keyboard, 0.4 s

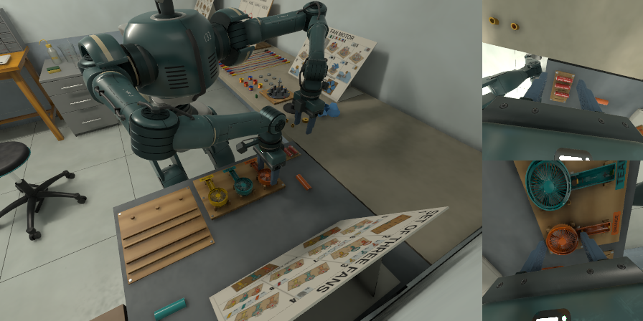R 77 550 510, 1 100 1, -47 0 89, 67. L 223 500 704, -1 100 0, 46 0 -89, 58. Base. Camera 592, -1 69 72, 100 2 0

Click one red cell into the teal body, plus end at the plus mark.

R> a18 r35 s18 q3
